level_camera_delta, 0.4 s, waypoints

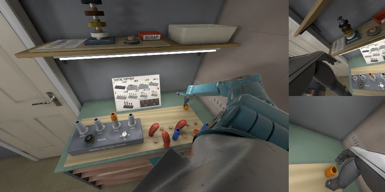R 359 584 603, 0 100 0, 54 1 84, 65, tips 15 7 124, 21 87 125, 4 87 125. L -192 -53 247, 0 100 0, 67 0 -74, 96, tips 15 12 123, 21 -106 124, 4 -106 125. Base. Camera 678, 0 64 77, 100 0 0

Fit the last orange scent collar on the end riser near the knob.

R525513511500511499501t500500500i500500500m500499499 L500500500 B500500500
